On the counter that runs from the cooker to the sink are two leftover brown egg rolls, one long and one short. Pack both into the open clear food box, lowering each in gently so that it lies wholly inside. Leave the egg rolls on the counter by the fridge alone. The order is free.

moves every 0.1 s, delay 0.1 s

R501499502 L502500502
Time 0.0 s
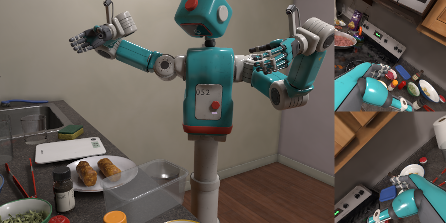C515 R448503437502508400406535501064t510492581i514569582m503570583r492570580l481569568e446511517 L543512404404523518513481597064t510508581i514431582m503430583r492430580l481431568e582541450

Re498503496
R502499502e496509491
R502500502e495513490
Re496512490
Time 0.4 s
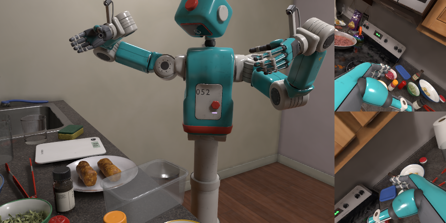C515 R448503437502508400406535501064t510492581i514569582m503570583r492570580l481569568e445515515 L543512404404523518513481597064t510508581i514431582m503430583r492430580l481431568e582541450

Re497509492 L501499502
Re498507493
R501500502t500505501i500495501m500495500r500495500l500496502
R500501501499500497500
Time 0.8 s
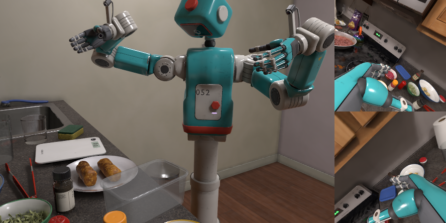C515 R448503437502508400406535501064t510493582i514568582m503569583r492569580l481568568e444519512 L543512404404523518513481597064t510508581i514431582m503430583r492430580l481431568e582541450

R499502499498500493500t500506500i500494500m500495500r500495500
R497505497497499488500t500505500i500496500m500495500r500495500
R494509495496498482500t500508501m500497500l500497501
R493512493495498477500t500501500m500499500r500499500
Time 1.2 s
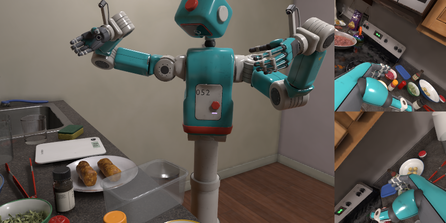C515 R446505435505504400414551498051t510501582i514562583m503562583r492562580l481564570e443520512 L543512404404523518513481597064t510508581i514431582m503430583r492430580l481431568e582541450

R493513492494499474500t500512500i500494500m500497500r500499500
R493514492494499473500t501526496i500486500m500493500
R494514492494499472500t500497500i500501500m500499500l501499501
R496514492494499472500t500489500
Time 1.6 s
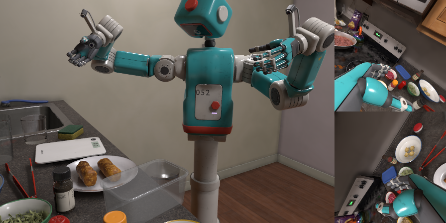C515 R443511431506493400440580491028t510518582i514553583m503558583r492561580l482562571e443524512 L543512404404523518513481597064t510508581i514431582m503430583r492430580l481431568e582541450

R497514493494499473500
R497515494494499473500l500501500
R497514494494499472500
R498514494494499472500
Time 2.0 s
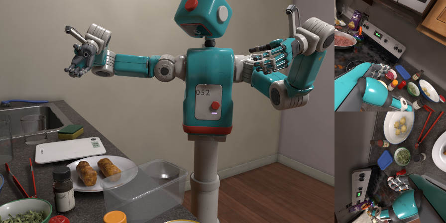C515 R440517427502482402477596482050t510501582i514561583m503561583r492561580l482562571e442528512 L543512404404523518513481597064t510508581i514431582m503430583r492430580l481431568e582541450

R500513494494499473500
R501512495494499473500
R501512496493500473500
R501512496493500473500
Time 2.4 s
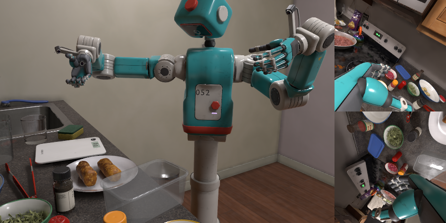C515 R440523424494474404517595473050t510501582i514561583m503561583r492561580l482563571e442531512 L543512404404523518513481597064t510508581i514431582m503430583r492430580l481431568e582541450

R501510497493500473500
R502509497493501473500
R502509498493501473500
R502508499492501473500
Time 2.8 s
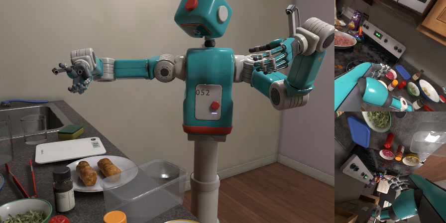C515 R439527422481469407552577464050t510501582i514561583m503561583r492561580l482563571e442533512 L543512404404523518513481597064t510508581i514431582m503430583r492430580l481431568e582541450

R502506500492501473500e499499500
R503505501492502473500e500500500
R503505502492502473500e501508499
R503504502491502473500
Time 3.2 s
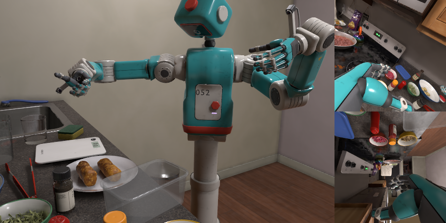C515 R438530420466469411576546454050t510501582i514561583m503561583r492561580l482563571e442535513 L543512404404523518513481597064t510508581i514431582m503430583r492430580l481431568e582541450

R503504503491503473500
R503505504492504473500
R502505505492505474500
R501506505492505474500
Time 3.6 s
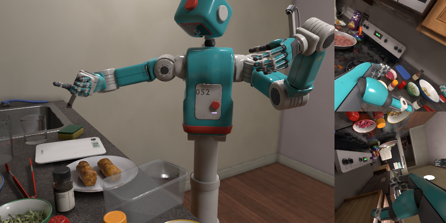C515 R438533421449475418584508446050t510501582i514561583m503561583r492561580l482563571e444544512 L543512404404523518513481597064t510508581i514431582m503430583r492430580l481431568e582541450

R501507506492506474500
R501509507493508473500
R502511508495509473500
R502512509496510474500
